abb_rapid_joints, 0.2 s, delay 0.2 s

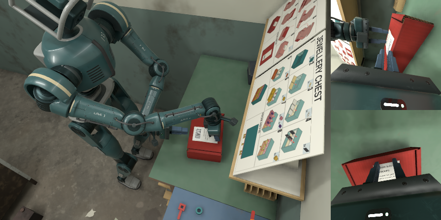R joints 63 -7 -56 37 39 -77 27, 618 -2 90, 21 3 -98, 17 -98 1, 36. L joints 47 -3 -107 75 -29 -105 22, 472 -31 96, 96 26 -10, -10 -1 -99, 10. Torso joints 453. Base. Camera 677 -551 1041, -29 52 -81, 93 35 -11
T_ROB_R: MoveAbsJ [62.7,-6.9,-56.1,37.2,39.1,-77.3,27.3], vmax, fine, tool0;
T_ROB_R: g_MoveTo 36.2;
T_ROB_L: MoveAbsJ [46.8,-3.4,-106.9,74.8,-28.9,-104.6,21.7], vmax, fine, tool0;
T_ROB_L: g_MoveTo 10.0;
Set_torso [452.6];
Set_base [0.0,0.0,0.0];

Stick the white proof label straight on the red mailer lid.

T_ROB_R: MoveAbsJ [59.7,-2.7,-58.8,47.5,39.3,-80.3,32.0], vmax, fine, tool0;
T_ROB_R: g_MoveTo 36.5;
T_ROB_L: MoveAbsJ [43.4,-5.8,-108.1,65.7,-29.9,-100.9,26.2], vmax, fine, tool0;
Set_base [0.1,0.1,0.0];
